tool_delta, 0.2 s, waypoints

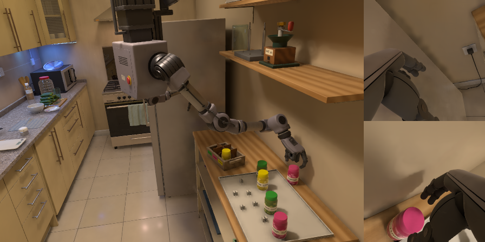R 527 713 1097, 0 100 0, 61 0 -79, 65, tips 15 7 124, 24 87 126, 5 87 126, -11 40 66, -27 38 59. L 58 694 1946, 0 100 0, -85 0 -53, 96, tips 15 12 123, 26 -105 124, 5 -106 125, -16 -106 122, -40 -102 103. Base. Camera 1699, -2 38 92, 100 6 0

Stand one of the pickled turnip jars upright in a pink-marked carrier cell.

R502499518500500500493t500506500i500497500m500495500r500500499l500500499 L500500500 B500500500
